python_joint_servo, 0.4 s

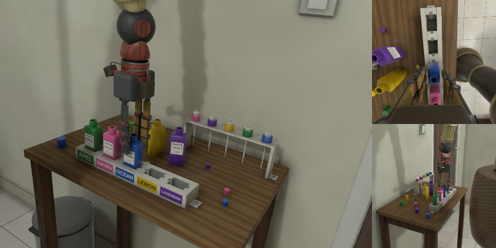R joints 13 26 40 98 1 15 60, 493 -104 98, 0 0 -100, -96 -27 0, 42. Torso joints 400. Base. Camera 110 -671 433, 65 66 -38, 73 -68 9
arm.servo_j([0.225, 0.449, 0.706, 1.715, 0.019, 0.268, 1.055])
arm.gripper.move(0.042)
torso.move(0.400)
base.move(0.000, 0.000, 0.000)

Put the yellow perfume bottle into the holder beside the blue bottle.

arm.servo_j([0.209, 0.342, 0.654, 1.764, 0.013, 0.378, 0.973])
arm.gripper.move(0.046)
